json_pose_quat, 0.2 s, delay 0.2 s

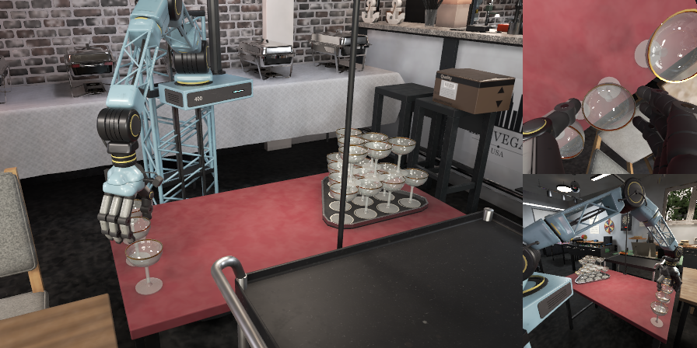R 630 -583 114, 0 0 -100, 48 -88 0, 102, tips 0 -63 176, 30 54 178, 0 63 178, -30 55 179. Base. Camera 1633 -997 689, -70 61 -39, 66 75 -1
{"arm": {"position": [0.630, -0.583, 0.114], "rotation": [0.002, 0.969, 0.247, 0.001], "gripper": 0.102, "thumb": [0.000, -0.063, 0.176], "index": [0.030, 0.054, 0.178], "middle": [0.000, 0.063, 0.178], "ring": [-0.030, 0.055, 0.179]}, "base": [0.000, 0.000, 0.000]}

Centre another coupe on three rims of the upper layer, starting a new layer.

{"arm": {"position": [0.630, -0.583, 0.113], "gripper": 0.087, "thumb": [0.000, -0.054, 0.176], "index": [0.030, 0.048, 0.178], "middle": [0.000, 0.057, 0.178], "ring": [-0.030, 0.049, 0.179]}}
